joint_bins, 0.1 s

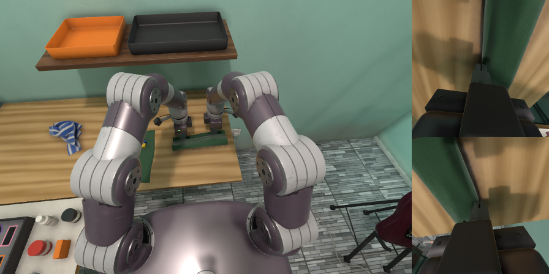R joints -12 30 38 71 0 41 -77, 497 -92 780, 1 0 -100, 100 0 1, 2. L joints -18 39 20 84 0 38 -72, 483 52 781, -1 1 -100, -100 1 1, 2. Torso joints 598. Base. Head -6 56. Camera 14 -7 1461, 55 -5 -83, -10 -100 0

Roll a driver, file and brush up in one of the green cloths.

128 128 128 128 128 128 128 0 128 128 128 128 128 128 128 0 128 128 128 128 128 128
